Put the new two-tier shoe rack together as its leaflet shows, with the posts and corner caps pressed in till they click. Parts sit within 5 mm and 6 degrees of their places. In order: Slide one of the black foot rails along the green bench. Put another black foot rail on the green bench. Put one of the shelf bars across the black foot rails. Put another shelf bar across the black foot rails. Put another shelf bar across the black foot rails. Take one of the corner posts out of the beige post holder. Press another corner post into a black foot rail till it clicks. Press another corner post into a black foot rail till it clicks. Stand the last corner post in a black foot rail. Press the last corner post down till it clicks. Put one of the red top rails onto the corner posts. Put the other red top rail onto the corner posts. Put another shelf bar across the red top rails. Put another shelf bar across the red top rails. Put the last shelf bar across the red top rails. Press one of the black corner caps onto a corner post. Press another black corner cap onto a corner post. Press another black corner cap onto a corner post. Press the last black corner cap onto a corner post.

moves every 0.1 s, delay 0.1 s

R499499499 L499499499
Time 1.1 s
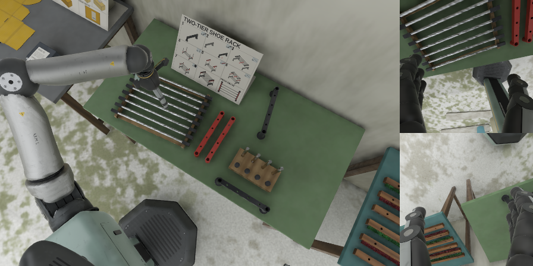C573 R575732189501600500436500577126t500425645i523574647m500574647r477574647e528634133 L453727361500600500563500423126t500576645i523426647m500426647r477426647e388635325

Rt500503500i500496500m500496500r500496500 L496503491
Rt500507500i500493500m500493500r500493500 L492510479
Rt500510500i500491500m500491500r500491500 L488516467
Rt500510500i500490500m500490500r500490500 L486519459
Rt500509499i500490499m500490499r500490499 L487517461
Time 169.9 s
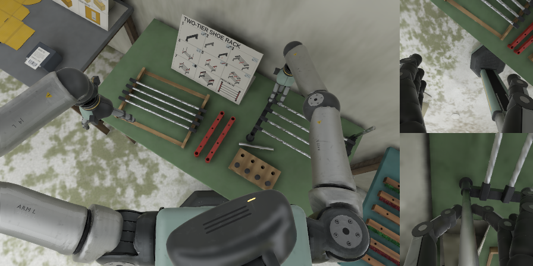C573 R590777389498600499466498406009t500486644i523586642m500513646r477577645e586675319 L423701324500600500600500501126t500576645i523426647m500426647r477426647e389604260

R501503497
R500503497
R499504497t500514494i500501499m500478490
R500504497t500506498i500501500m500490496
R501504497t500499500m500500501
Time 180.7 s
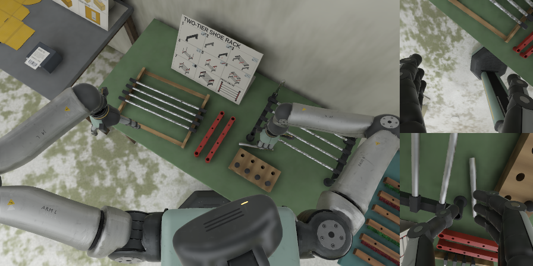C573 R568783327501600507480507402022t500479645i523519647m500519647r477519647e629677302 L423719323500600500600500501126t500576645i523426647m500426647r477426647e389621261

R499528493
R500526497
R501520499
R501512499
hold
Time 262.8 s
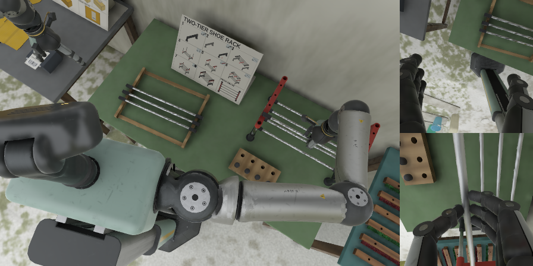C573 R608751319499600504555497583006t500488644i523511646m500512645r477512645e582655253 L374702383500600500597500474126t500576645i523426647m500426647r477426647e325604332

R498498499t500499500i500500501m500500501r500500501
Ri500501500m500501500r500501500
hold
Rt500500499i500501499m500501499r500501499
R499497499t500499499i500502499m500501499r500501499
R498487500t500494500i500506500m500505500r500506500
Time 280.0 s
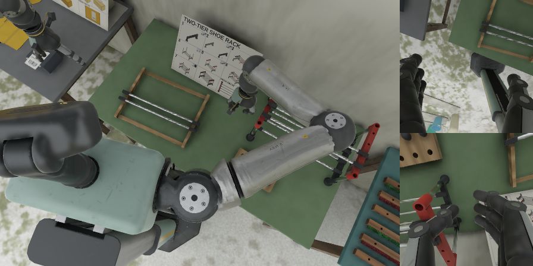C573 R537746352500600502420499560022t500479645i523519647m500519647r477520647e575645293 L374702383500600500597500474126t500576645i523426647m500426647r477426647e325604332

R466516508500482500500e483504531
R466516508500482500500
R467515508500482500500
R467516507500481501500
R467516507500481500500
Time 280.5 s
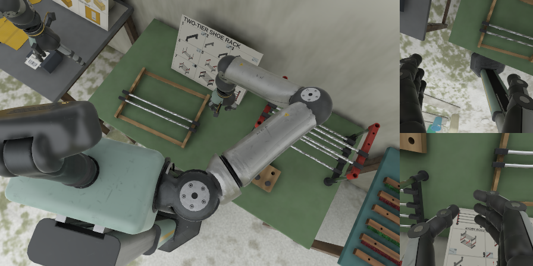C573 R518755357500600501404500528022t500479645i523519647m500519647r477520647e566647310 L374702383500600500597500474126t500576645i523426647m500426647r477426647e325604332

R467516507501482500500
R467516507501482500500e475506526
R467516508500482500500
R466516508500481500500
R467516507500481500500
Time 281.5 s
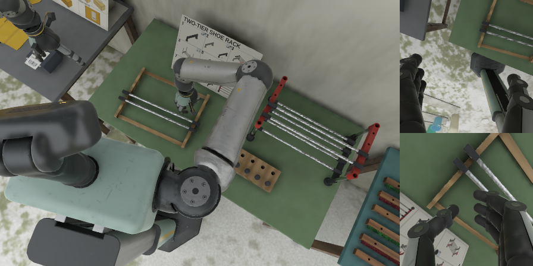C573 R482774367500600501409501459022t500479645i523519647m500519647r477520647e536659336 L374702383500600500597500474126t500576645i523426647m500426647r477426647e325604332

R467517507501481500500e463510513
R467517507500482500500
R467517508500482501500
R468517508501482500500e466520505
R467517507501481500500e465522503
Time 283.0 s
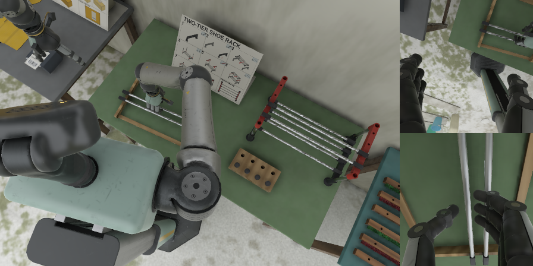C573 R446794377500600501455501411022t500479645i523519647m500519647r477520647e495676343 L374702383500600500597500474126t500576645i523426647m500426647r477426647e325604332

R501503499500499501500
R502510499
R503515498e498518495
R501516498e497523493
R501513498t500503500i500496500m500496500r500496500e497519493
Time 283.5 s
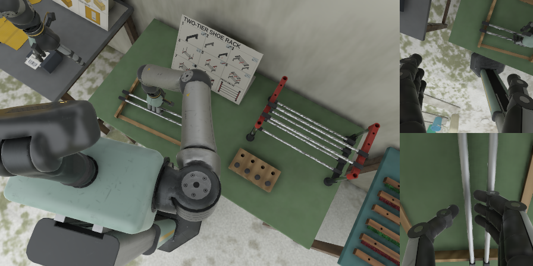C573 R446799377499600501456500410022t500479645i523519647m500519647r477520647e495680342 L374702383500600500597500474126t500576645i523426647m500426647r477426647e325604332

R500506499t500505500i500495500m500494500r500494500e497512496
Rt500505500i500495500e498506498
Rt500505500i500495500m500494500r500494500
Rt500505500i500495500
Rt500507497i500496498m500495498r500495498
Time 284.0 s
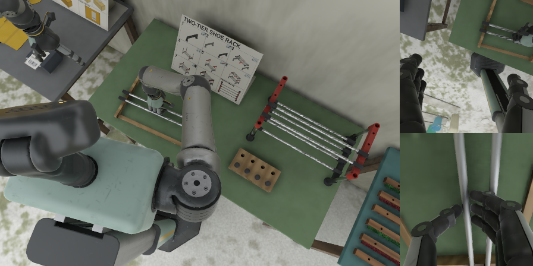C573 R446801377500600501456500410010t500485645i523513647m500513647r477513647e495685340 L374702383500600500597500474126t500576645i523426647m500426647r477426647e325604332

Rt500515493i500492497m500492496r500492496
Rt500520490i500490496m500489495r500489495
Rt500518491i500491496m500491496r500491496
Rt500518491i500490496m500490496r500490496
hold
Rt500518491
hold
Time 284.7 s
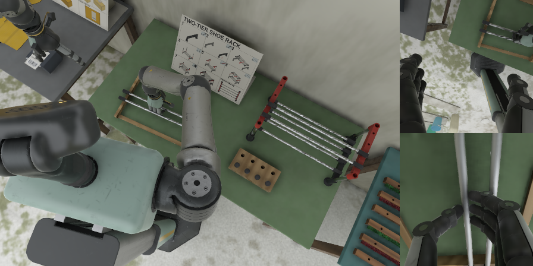C573 R446802377500600501456500410006t500487644i523511646m500511646r477511646e495685340 L374702383500600500597500474126t500576645i523426647m500426647r477426647e325604332

R503499498
hold
hold
hold
R500485498
R501472498
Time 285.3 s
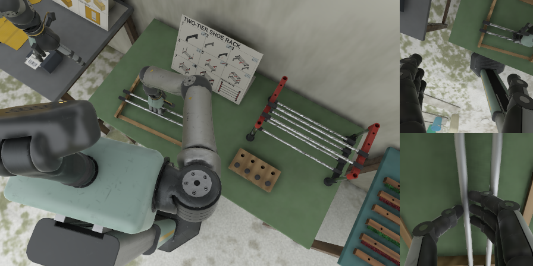C573 R447801376500600501456500410006t500487644i523511646m500511646r477511646e496684341 L374702383500600500597500474126t500576645i523426647m500426647r477426647e325604332

R504465499
R509466497
R518465496499500500500
R527465494
R535465493
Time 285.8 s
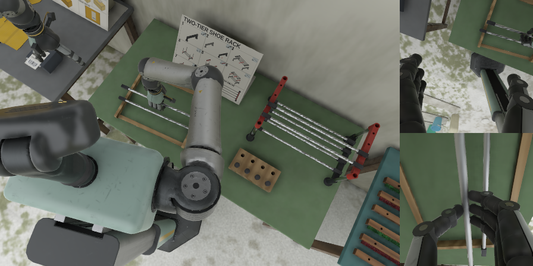C573 R451784376500600501456501410006t500487644i523511646m500511646r477511646e506675343 L374702383500600500597500474126t500576645i523426647m500426647r477426647e325604332

R540464492500501500500
R540465491
R540464491499501500500
R540464491499501500500e536473488
R540464492
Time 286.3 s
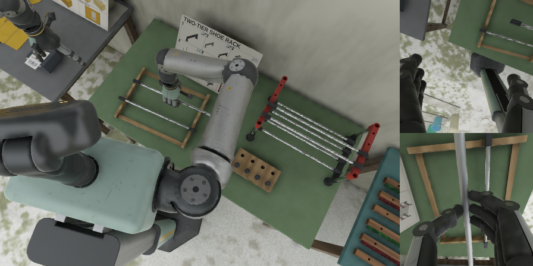C573 R473763371499600501455501411006t500487644i523511646m500511646r477511646e533658337 L374702383500600500597500474126t500576645i523426647m500426647r477426647e325603332

R540465492
R540465492499501500500e530471481
R541464492e527465479
R540465491500501500500e527471476
R543468491e529478472
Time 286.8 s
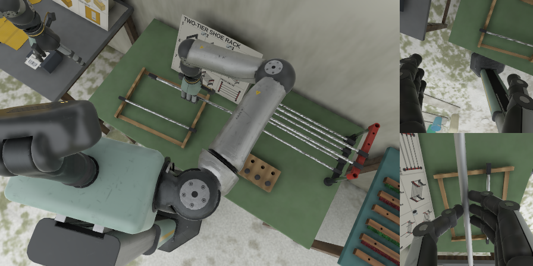C573 R492746368499600501454500411006t500487644i523511646m500511646r477511646e547645328 L374702383500600500597500474126t500576645i523426647m500426647r477426647e325604332

R545476491500501500500e525480472
R551485490e524482470
R552494489499501500500e524491470
R553499489e524500470
R553500489500501500500e522501469
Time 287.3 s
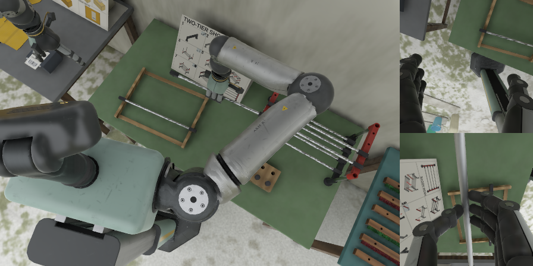C573 R518736363499600501453501412006t500487644i523511646m500511646r477511646e563635311 L374702383500600500597500474126t500576645i523426647m500426647r477426647e325604332

R553500490e519504471
R552500489500501499500e517505472
R552499489
R552499489500501500500
R552499489500501500500
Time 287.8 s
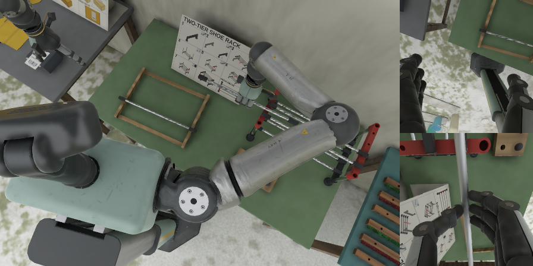C573 R547736357499600501451501413006t500487644i523511646m500511646r477511646e574637293 L374702383500600500597500474126t500576645i523426647m500426647r477426647e325604332

R552500490500501499500
R551499490500501499500
R551499489
R551499489500501499500
R552499490501502499500
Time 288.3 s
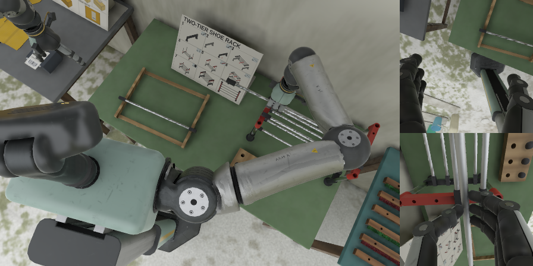C573 R575736351499600501450500413006t500487644i523511646m500511646r477511646e578641281 L374702383500600500597500474126t500576645i523426647m500426647r477426647e325604332

R551499490
R552500489
R551500490500501499500e498500508
R551501490e496498515
R549503491e496506517
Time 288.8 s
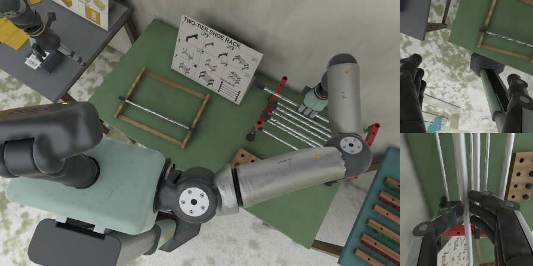C573 R604737346499600501448501415006t500487644i523511646m500511646r477511646e579643279 L374702383500600500597500474126t500576645i523426647m500426647r477426647e325604332

R545508491500501499500e495513521
R529513494e496515518
R515514496e495512515
R504509497
R499502499
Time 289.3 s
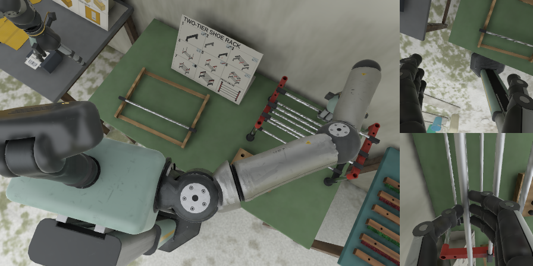C573 R624743342499600501447500415006t500487644i523511646m500511646r477511646e577648287 L374701383500600500597500474126t500576645i523426647m500426647r477426647e325604332

hold
hold
hold
hold
R498499499
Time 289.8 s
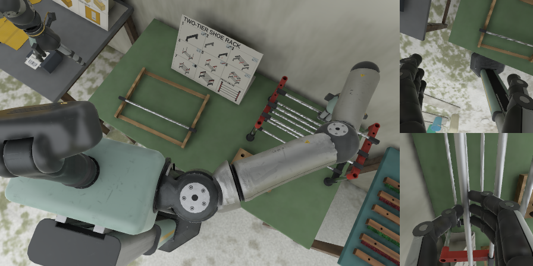C573 R624743342500600501447501415006t500487644i523511646m500511646r477511646e577648287 L374702383500600500597500474126t500576645i523426647m500426647r477426647e325604332

R497499499
hold
R498498499
hold
hold
R498500499
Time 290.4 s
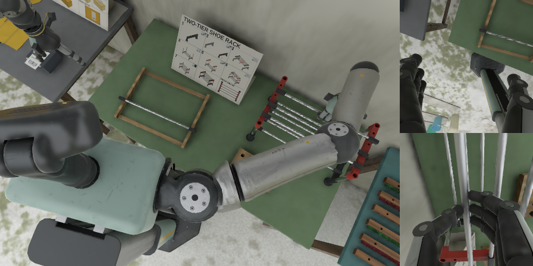C573 R623743342500600501447501415006t500487644i523511646m500511646r477511646e577648287 L374702383500600500597500474126t500576645i523426647m500426647r477426647e325604332

R496501498
R496502498501500500500
R497503498e500508499
R497504498
R498504499
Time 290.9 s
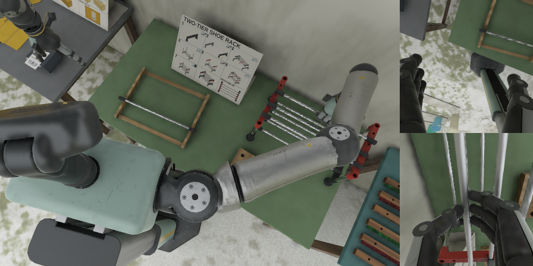C573 R622745342500600502447502415006t500487644i523511646m500511646r477511646e578649286 L374702383500600500597500474126t500576645i523426647m500426647r477426647e325604332

R499503500
R499504499
R499504499
R498503499
R498503499
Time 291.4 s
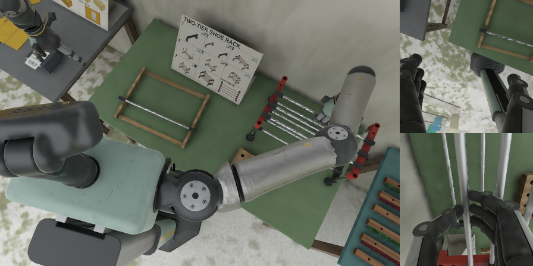C573 R622748342500600502447502415006t500487644i523511646m500511646r477511646e578651286 L374702383500600500597500474126t500576645i523426647m500426647r477426647e325604332

R499504499
R499504499
R498503499
R498503499
R499504499
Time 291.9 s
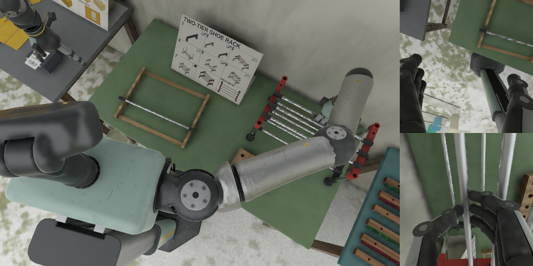C573 R622751342500600502447502415006t500487644i523511646m500511646r477511646e578652286 L374702383500600500597500474126t500576645i523426647m500426647r477426647e325604332

R498498499
hold
hold
hold
hold
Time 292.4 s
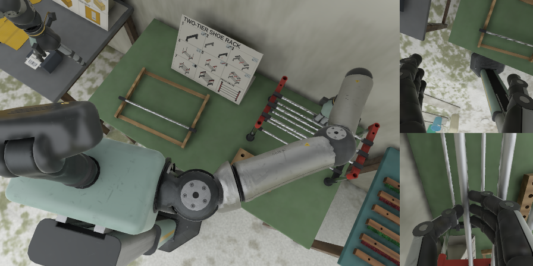C573 R622751342500600502447502415006t500487644i523511646m500511646r477511646e578652286 L374702383500600500597500474126t500576645i523426647m500426647r477426647e325604332

hold
R499498499t500513494i500493497m500492497r500493497
Rt500504498i500498499m500498499r500498499
R499498499t500499500i500501500m500501500r500501500
hold
Ri500501500m500501500r500501500
R498496499t500499500
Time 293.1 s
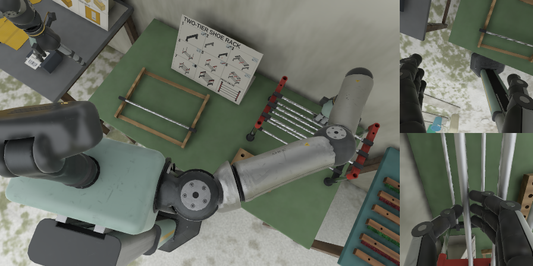C573 R622751342500600502447502415010t500485644i523513646m500513647r477513646e578652287 L374702383500600500597500474126t500576645i523426647m500426647r477426647e325604332

R497486499t500497500i500503500m500503500r500503500
R495476499t500492500i500507500m500507500r500507500
R485474500t500493500m500507500r500507500
R474480501t500499500i500501500m500502500r500502500
R460488504500499500500t500499500i500501500m500501500r500501500
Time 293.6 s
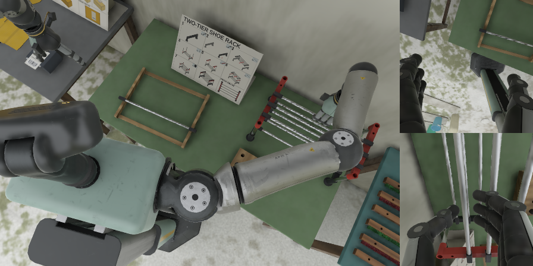C573 R618742343500600502447502415022t500479644i523519646m500519647r477519646e579649283 L374702383500600500597500474126t500576645i523426647m500426647r477426647e325604332

R448495506
R444499506499499500500
R443499506
R444499506e499496503
R444499506500499501500
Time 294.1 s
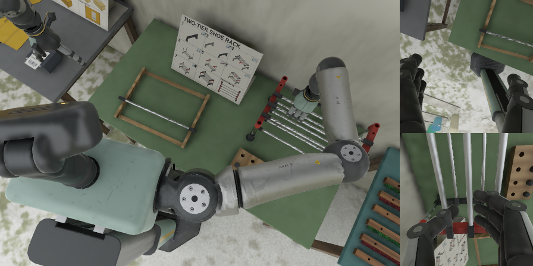C573 R590740347501600502448502414022t500479644i523519646m500519647r477519646e580648276 L374702383500600500597500474126t500576645i523426647m500426647r477426647e325604332

R444499506
R443500506500499501500
R446500506
R445502506499499501500e493496524
R446507506e491497528
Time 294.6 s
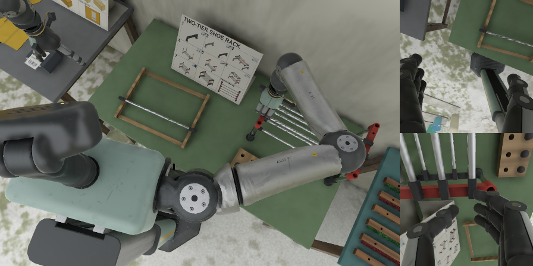C573 R560740351500600502450502414022t500479644i523519646m500519647r477519646e579647281 L374702383500600500597500474126t500576645i523426647m500426647r477426647e325604332

R449512506500499500500e489502530
R450517505e487505532
R450521505500499501500
R451523505500499501500
R450524505500499500500
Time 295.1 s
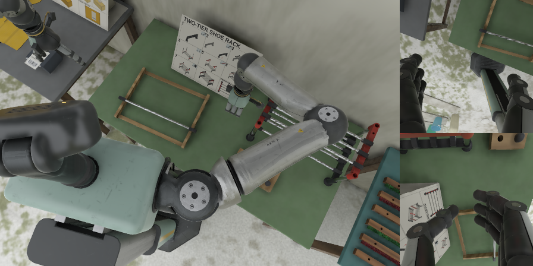C573 R532749355500600501451501413022t500479644i523519646m500519647r477519646e573648298 L374702383500600500597500474126t500576645i523426647m500426647r477426647e325603332

R451523505501499500500
R450524505501499500500
R450524505500499500500e469516536
R452523505500499500500e466516534
R452523505e465517531
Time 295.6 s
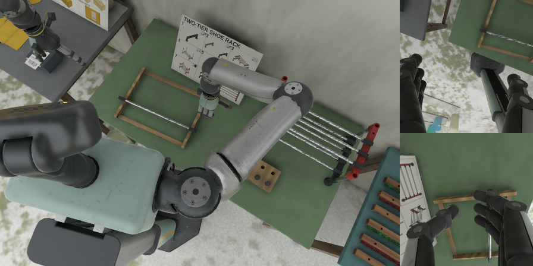C573 R505763359501600501452501412022t500479644i523519646m500519647r477519646e559656318 L374702383500600500597500474126t500576645i523426647m500426647r477426647e325604332

R450524505501499501500
R452524505
R452523505500499500500
R452523505500498500500
R452523506
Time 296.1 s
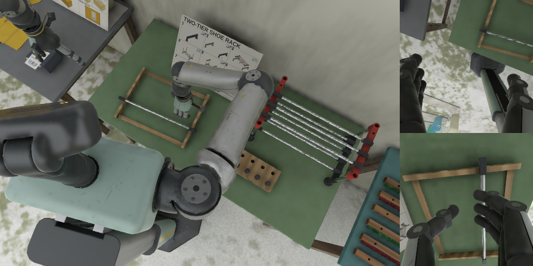C573 R475777363500600500454500411022t500479644i523519646m500519647r477519646e533670336 L374702383500600500597500474126t500576645i523426647m500426647r477426647e325604332

R453523505e453518514
R451523505501499500500
R452522505
R454522504
R464517504501499501500
